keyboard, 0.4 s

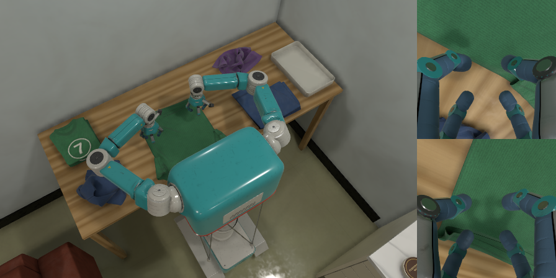R -61 1473 966, -1 100 1, -98 -1 -20, 45, tips 0 -29 123, 29 0 123, 0 29 123, -29 0 123. L -283 1473 805, 0 100 0, 97 0 25, 44, tips 0 29 123, 29 0 123, 0 -29 123, -29 0 123. Base. Camera 2351, 0 88 47, 100 0 0

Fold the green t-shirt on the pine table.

R> a15 f9 w59 i1 e5 j1 L> d61 f8 s22 e6 x1
